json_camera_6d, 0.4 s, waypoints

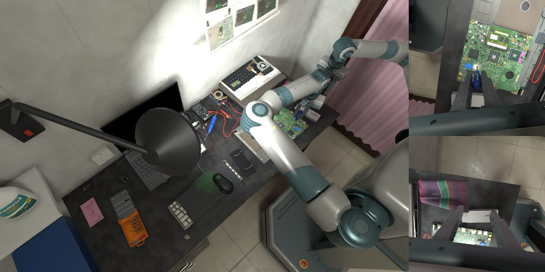R 596 -246 1211, 5 47 88, 64 66 -39, 61. L 468 -102 1176, 4 48 88, -88 -40 26, 19. Base. Camera 1131, -5 -47 -88
{"right": {"position": [0.596, -0.246, 1.211], "rotation": [0.766, -0.583, 0.270, 0.640, 0.661, -0.391], "gripper": 0.061}, "left": {"position": [0.468, -0.102, 1.176], "rotation": [-0.475, 0.783, -0.403, -0.879, -0.399, 0.262], "gripper": 0.019}, "base": [0.000, 0.000, 0.000]}

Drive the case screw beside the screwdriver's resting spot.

{"right": {"position": [0.596, -0.246, 1.212], "rotation": [0.766, -0.583, 0.270, 0.640, 0.661, -0.391], "gripper": 0.061}, "left": {"position": [0.471, -0.103, 1.177], "rotation": [0.411, 0.791, -0.454, -0.910, 0.384, -0.154], "gripper": 0.000}, "base": [0.000, 0.000, 0.000]}
